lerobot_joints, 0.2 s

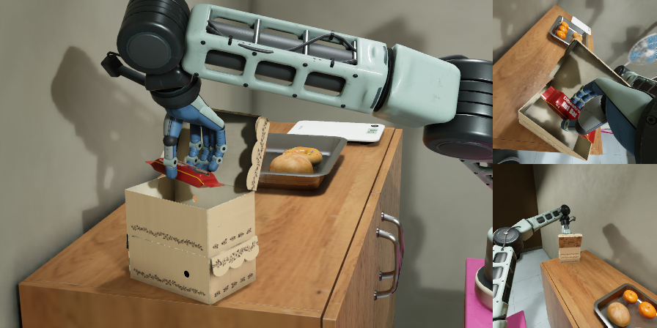R joints 102 -60 93 58 32 115 119, 762 380 166, 14 7 -99, -34 -94 -11, 29, tips 12 17 105, 18 59 105, 4 59 105, -11 57 103, -24 56 92. Camera 405 1366 462, 25 -93 -27, -97 -26 -1
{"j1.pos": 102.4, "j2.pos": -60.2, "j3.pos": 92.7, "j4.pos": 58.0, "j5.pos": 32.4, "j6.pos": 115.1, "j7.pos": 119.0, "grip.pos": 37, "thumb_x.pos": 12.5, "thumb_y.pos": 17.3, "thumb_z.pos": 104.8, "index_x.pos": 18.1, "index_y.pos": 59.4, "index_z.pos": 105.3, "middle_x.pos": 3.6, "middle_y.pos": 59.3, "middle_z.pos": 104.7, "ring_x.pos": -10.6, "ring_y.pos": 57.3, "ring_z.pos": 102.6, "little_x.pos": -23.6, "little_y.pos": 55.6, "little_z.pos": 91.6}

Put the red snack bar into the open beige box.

{"j1.pos": 102.4, "j2.pos": -60.8, "j3.pos": 94.2, "j4.pos": 60.3, "j5.pos": 32.9, "j6.pos": 114.2, "j7.pos": 119.5, "grip.pos": 18, "thumb_x.pos": 12.7, "thumb_y.pos": 30.7, "thumb_z.pos": 101.9, "index_x.pos": 17.9, "index_y.pos": 51.8, "index_z.pos": 103.5, "middle_x.pos": 3.5, "middle_y.pos": 58.0, "middle_z.pos": 104.3, "ring_x.pos": -10.2, "ring_y.pos": 54.0, "ring_z.pos": 102.6, "little_x.pos": -23.1, "little_y.pos": 55.9, "little_z.pos": 91.6}
